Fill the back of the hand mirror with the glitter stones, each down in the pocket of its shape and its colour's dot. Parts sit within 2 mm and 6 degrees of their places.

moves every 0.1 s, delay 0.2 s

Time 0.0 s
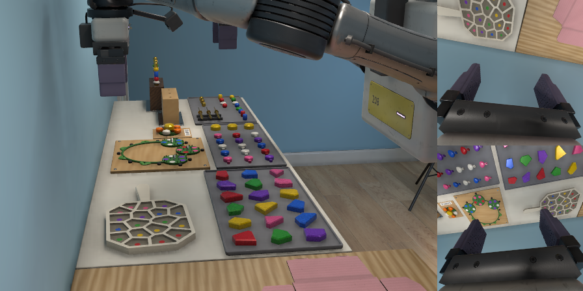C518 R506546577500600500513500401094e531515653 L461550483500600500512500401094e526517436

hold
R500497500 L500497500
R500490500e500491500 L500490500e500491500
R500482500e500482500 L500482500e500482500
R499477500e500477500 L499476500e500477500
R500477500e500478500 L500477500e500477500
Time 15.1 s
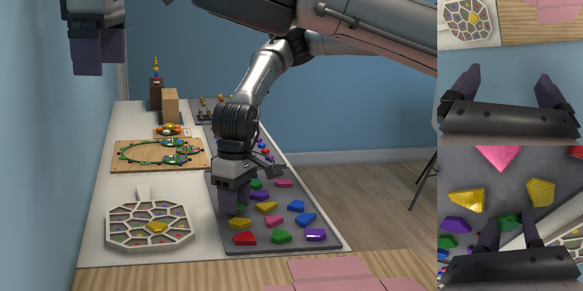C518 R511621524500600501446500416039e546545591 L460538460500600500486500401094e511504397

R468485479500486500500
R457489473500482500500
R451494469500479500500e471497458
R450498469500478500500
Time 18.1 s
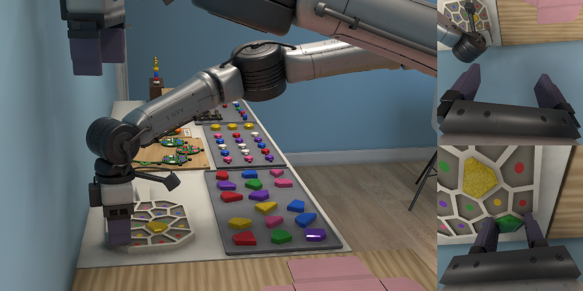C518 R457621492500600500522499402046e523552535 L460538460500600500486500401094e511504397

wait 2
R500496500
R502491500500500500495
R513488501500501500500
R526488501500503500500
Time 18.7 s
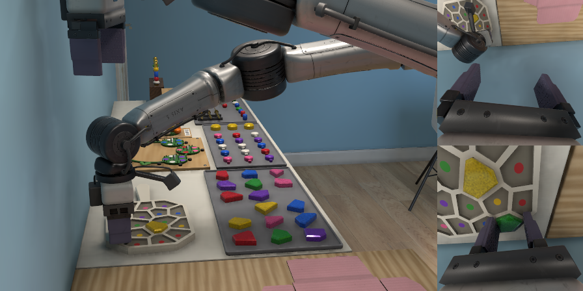C518 R457620492500600500522500402044e523552535 L460538460500600500486500401094e511504397

R543490503500504500500
R557493503500505500500
R566497504500505500500
R571499503500506499500e511489537
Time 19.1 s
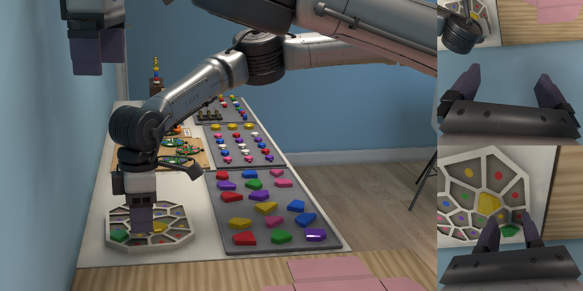C518 R471615492500600500518500402039e524547547 L460538460500600500486500401094e511504397

R572500503500506499500e511489532
R573501503500506499500
R573501504500506499500
R573500503500506499500
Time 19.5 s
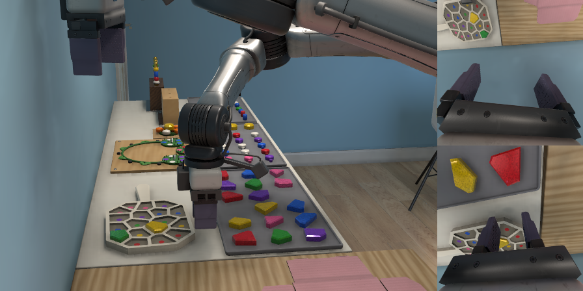C518 R500615493499600500510500400039e529542564 L460538460500600500486500401094e511504397

R572502503500506499500
R572505503500506499500
R562506503500505499500
R549508503500504499500
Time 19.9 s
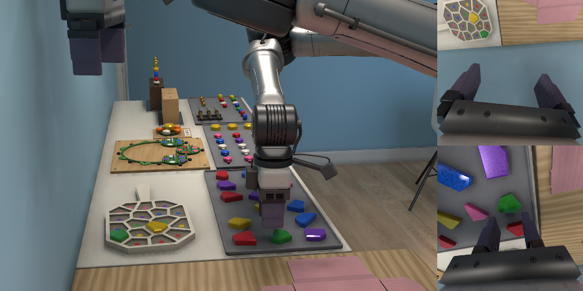C518 R530615495499600500501500400039e532542572 L460538460500600500486500401094e511504397

R529507501500503500500
R513507500
R503505500
R500503500
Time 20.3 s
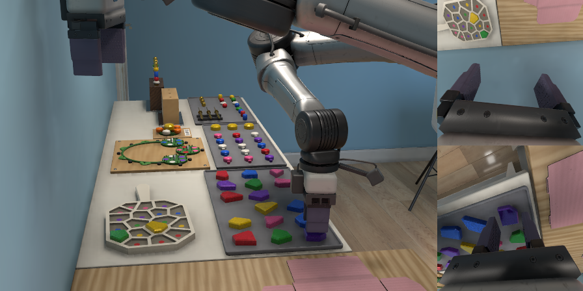C518 R548618495499600500496500400039e534549573 L460538460500600500486500401094e511504397

R500502500
hold
R500500500
hold
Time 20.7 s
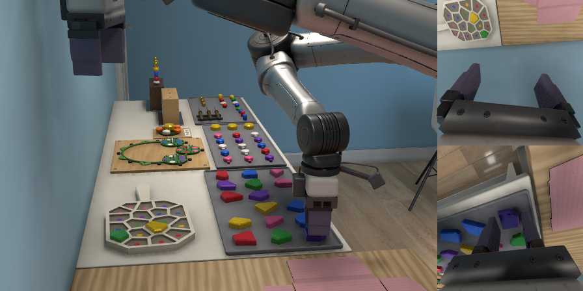C518 R548619496499600500496500400039e534550573 L460538460500600500486500401094e511504397

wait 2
R501505500
R501509501501499499500
R501508501
R500504500500500500487
R500502500
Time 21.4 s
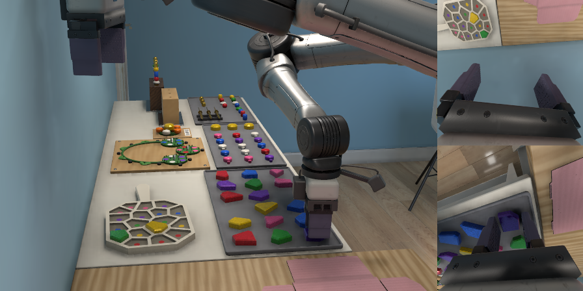C518 R548621496500600500496500400039e534551572 L460538460500600500486500401094e511504397

R500501500500501500500
hold
R500500500
R500500500500500500492
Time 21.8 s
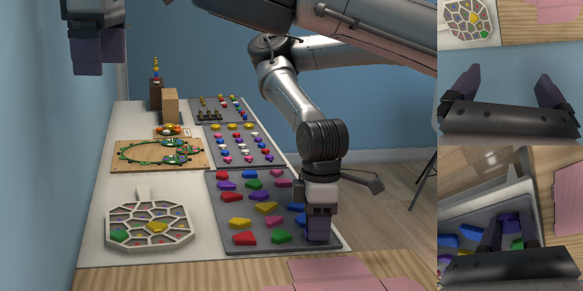C518 R548622496500600500496500400032e534552572 L460538460500600500486500401094e511504397

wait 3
R500493500
R498487501e498486501
R488482503e499480503
R476482504500499500500
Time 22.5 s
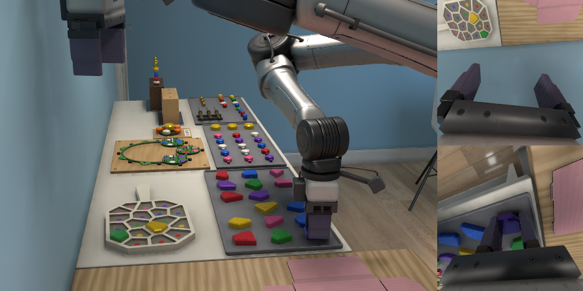C518 R549621496500600500495500400032e534551572 L460538460500600500486500401094e511504397

R459485507500498500500
R446489510500497500500
R438494512500497500500
R436498512500497501500
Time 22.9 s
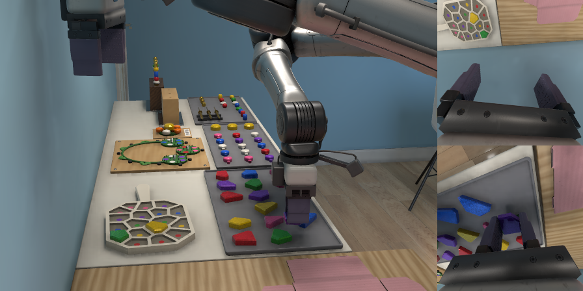C518 R536614498500600500498500400032e534543575 L460538460500600500486500401094e511504397

R436500511500497501500
R437500511500496501500
R437500511500496501500
R437500511500497500500e492500485
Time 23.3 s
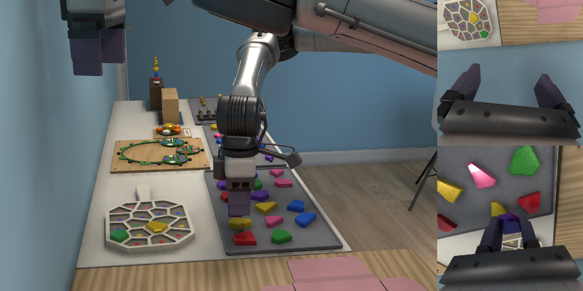C518 R509613503500600500502500400032e535540576 L460538460500600500486500401094e511504397

R437500511500497500500e489501479
R436501511500496501500
R437503511500496501500
R439505511500497501500
